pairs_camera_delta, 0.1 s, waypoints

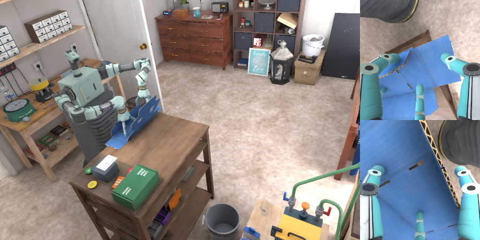R -393 59 2014, 15 79 59, 1 -60 80, 142, tips 0 -83 146, 70 41 147, -71 41 146. L -278 -114 2167, 7 86 50, 48 -47 74, 90, tips 0 54 147, 45 -26 146, -45 -26 147. Base. Camera 2053, -13 -79 -60

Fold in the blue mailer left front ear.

R: position x=+1 y=+6 z=+4 rotation rx=+0.3 ry=+0.3 rz=+0.2 grip=-1 thumb thumb_x=+0 thumb_y=+2 thumb_z=+1 index index_x=+0 index_y=+0 index_z=-1 middle middle_x=+0 middle_y=-1 middle_z=+1 | L: position x=+16 y=+8 z=-12 rotation rx=+0.0 ry=+2.1 rz=+1.0 grip=+2 thumb thumb_x=+0 thumb_y=+0 thumb_z=+0 index index_x=+1 index_y=-1 index_z=+0 middle middle_x=-2 middle_y=-1 middle_z=+0 | base forward=+0 left=+0 turn_left=+0.0
